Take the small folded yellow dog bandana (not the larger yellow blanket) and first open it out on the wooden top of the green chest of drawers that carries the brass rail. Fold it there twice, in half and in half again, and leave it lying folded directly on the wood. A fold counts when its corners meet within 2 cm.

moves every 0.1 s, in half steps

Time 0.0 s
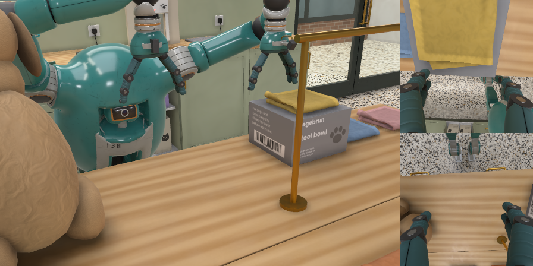C523 R471563468501600500589499546126t500425646i512574647m488574647e398520457 L552571516500600499411500455126t500575645i512426647m488426647e557541586

Rt500501500i500499500m500499500 Lt500499500i500501500m500501500
Rt500509500i500491500m500491500 L501500502499496498500t500491500i500509500m500509500
R500500497t500512500i500488500m500488500 L502500503496492498500t500488500i500512500m500512500
R503500493t500511500i500489500m500489500 L502498506493484497500t500489500i500511500m500511500
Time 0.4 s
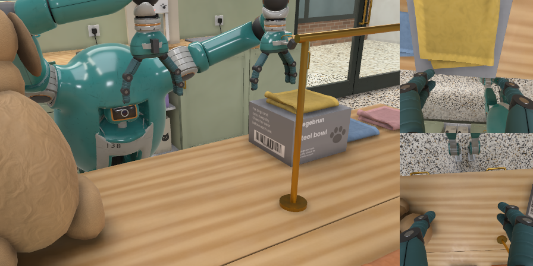C523 R471563467501600500589499546112t500435646i512564647m488564647e398520457 L553571517501600497413499451112t500565646i512436647m488436647e557542587

R503502490t500508499i500490499m500490499 L502498506492478496500t500492500i500511500m500511500
R502502486499502498500t500507500i500489500m500489500 L503498508489474495500t500493500i500511500m500511500
R504500482t500506500i500489500m500489500 L504498509488472494500t500494500i500511500m500511500
R506500481t500506500i500488500m500488500 L504498509487470495500t500494500i500511500m500511500
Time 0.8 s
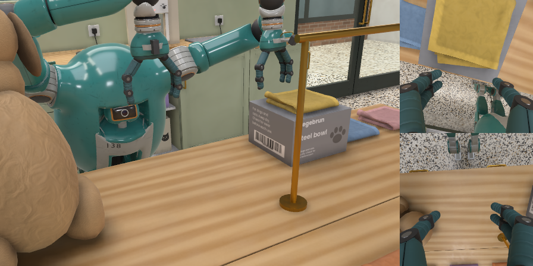C523 R472563464502600500589498545091t500443646i512551647m488551647e398521456 L554571519506599490425498434091t500557646i512449647m488449647e556544592

R506502481499500498500t500507500i500489500m500489500 L504498509488472497500t500494500i500511500m500511500
R506504478500502497500t500508500i500489500m500489500 L504498509486472498500t500493500i500511500m500511500
R507502473499502496500t500508500i500488500m500488500 L503498508486472498500t500492500i500511500m500511500
R508502470498502497500t500509500i500488500m500488500 L504498509486472498500t500491500i500512500m500512500
